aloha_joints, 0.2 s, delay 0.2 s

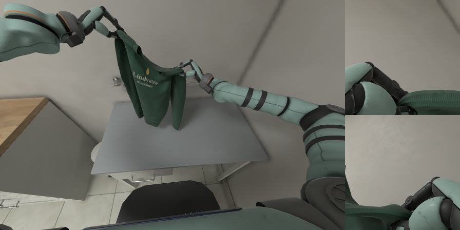R joints 56 61 -59 108 94 20 16, 527 -68 634, 25 94 -23, 72 -2 69, 0, tips 12 32 105, 18 39 104, 2 39 106. L joints 96 78 -78 108 68 -10 63, 540 110 763, 41 -65 -64, -64 30 -71, 0, tips 12 -31 105, 18 -41 105, 3 -38 105. Torso joints 364. Base. Head -6 49. Camera 85 -8 882, 64 -7 -77, -10 -99 0
[1.678, 1.367, -1.361, 1.892, 1.184, -0.168, 1.095, 0.00, 0.012, -0.031, 0.105, 0.018, -0.041, 0.105, 0.003, -0.038, 0.105, 0.974, 1.065, -1.030, 1.883, 1.648, 0.357, 0.281, 0.00, 0.012, 0.032, 0.105, 0.018, 0.039, 0.104, 0.002, 0.039, 0.106, 0.364, 0.000, 0.000, 0.000, -0.100, 0.849]

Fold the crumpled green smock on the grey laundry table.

[1.637, 1.364, -1.345, 1.888, 1.153, -0.151, 1.092, 0.00, 0.016, -0.062, 0.089, 0.015, -0.021, 0.094, 0.004, -0.029, 0.099, 1.079, 1.166, -1.071, 1.873, 1.573, 0.230, 0.387, 0.00, 0.016, 0.062, 0.090, 0.014, 0.021, 0.094, 0.005, 0.028, 0.099, 0.364, 0.000, 0.000, 0.000, -0.098, 0.849]
